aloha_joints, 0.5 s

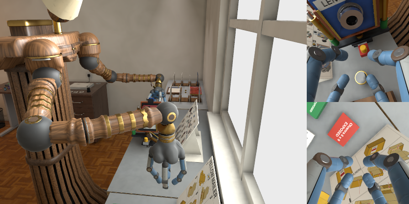R joints 69 81 -90 100 81 -92 32, 657 -459 240, 0 0 -100, 100 -1 0, 36, tips 0 -28 179, 28 0 179, 0 28 179, -28 0 179. L joints 96 63 -92 92 113 -93 22, 490 487 174, 0 -78 -63, -91 -27 33, 62, tips 0 41 179, 41 0 179, 0 -41 179, -41 0 179. Torso joints 387. Base. Camera 724 -1199 835, -14 93 -34, 99 14 -2
[1.682, 1.093, -1.600, 1.601, 1.979, -1.615, 0.382, 0.32, 0.000, 0.041, 0.179, 0.041, 0.000, 0.179, 0.000, -0.041, 0.179, -0.041, 0.000, 0.179, 1.201, 1.418, -1.565, 1.750, 1.416, -1.600, 0.552, 0.19, 0.000, -0.028, 0.179, 0.028, 0.000, 0.179, 0.000, 0.028, 0.179, -0.028, 0.000, 0.179, 0.387, 0.000, 0.000, 0.000]

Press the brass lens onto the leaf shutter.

[1.666, 1.177, -1.652, 1.794, 1.719, -1.501, 0.398, 0.32, 0.000, 0.041, 0.179, 0.041, 0.000, 0.179, 0.000, -0.041, 0.179, -0.041, 0.000, 0.179, 1.201, 1.417, -1.566, 1.749, 1.415, -1.598, 0.551, 0.19, 0.000, -0.028, 0.179, 0.029, 0.000, 0.179, 0.000, 0.028, 0.179, -0.028, 0.000, 0.179, 0.389, 0.000, 0.000, 0.000]
